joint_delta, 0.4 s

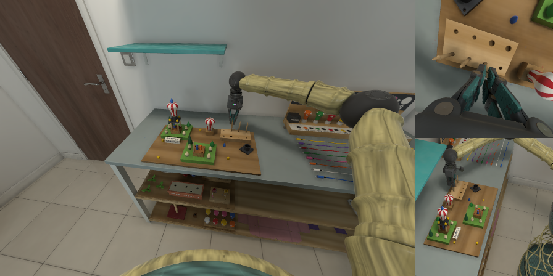R joints 106 31 75 80 105 87 -127, 876 -142 107, 0 0 -100, 13 99 0, 7. Torso joints 514. Camera 137 0 555, 78 1 -62, 1 -100 0

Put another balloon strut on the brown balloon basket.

R535502511565522516563493
